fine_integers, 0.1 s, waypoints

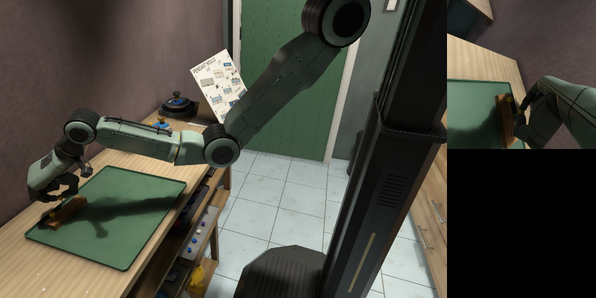R 714 356 66, 19 -20 -96, 73 68 0, 1, tips 22 41 129, 24 69 131, 8 53 80, -13 49 72. Base. Camera 65 713 585, 32 -78 -54, -93 -37 -2
71410,35578,6564,11517,26381,-1598,83,2200,4100,12852,2434,6864,13085,831,5323,7984,-1327,4949,7200,0,0,0

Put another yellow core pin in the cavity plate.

72287,29132,11067,11522,26392,-1621,0,2225,4367,12755,2432,6603,12971,829,5324,7973,-1325,4952,7190,-11,-1,-4
